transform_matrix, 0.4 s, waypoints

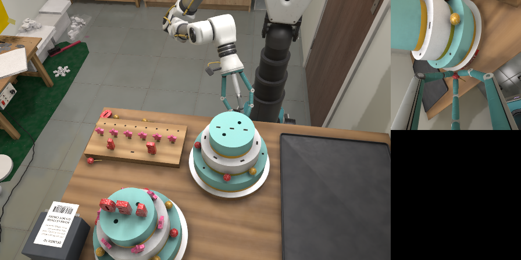R 400 -75 889, 58 40 -71, -72 -15 -68, 13, tips 0 -13 198, 11 5 198, -12 6 198. Base. Camera 1039 -29 1638, -58 -20 -79, -27 96 -4
matrix: 0.373 -0.723 0.582 0.400 -0.906 -0.147 0.397 -0.075 -0.201 -0.675 -0.710 0.889; gripper: 0.013; thumb: 0.000 -0.013 0.198; index: 0.011 0.005 0.198; middle: -0.012 0.006 0.198
base: 0.000 0.000 0.000

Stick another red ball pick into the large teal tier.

matrix: 0.554 -0.392 0.734 0.404 -0.830 -0.204 0.519 -0.084 -0.054 -0.897 -0.439 0.901; gripper: 0.000; thumb: 0.000 -0.007 0.196; index: 0.001 0.001 0.195; middle: -0.003 0.000 0.194
